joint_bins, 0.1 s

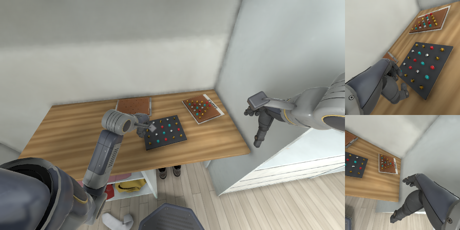R joints 58 94 -56 127 80 -100 64, 390 -181 297, 0 0 -100, 100 2 0, 96, tips 15 -12 123, 21 106 124, 4 106 125, -13 107 122, -28 104 102. L joints 61 20 -63 122 15 -93 12, 436 216 93, 0 0 -100, -100 2 0, 11, tips 17 -29 107, 17 -66 108, 6 -44 74, -10 -40 66, -21 -39 60. Torso joints 561. Base. Camera 110 15 619, 65 13 -75, 19 -98 0

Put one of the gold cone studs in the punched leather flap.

128 128 128 128 128 128 128 255 128 128 128 128 128 128 128 128 128 128 128 128 128 128 128 134 118 124 129 121 131 122 30 128 128 128 128 128 128 128 128 128 128 128 128 128 128 128 128 128 128 128
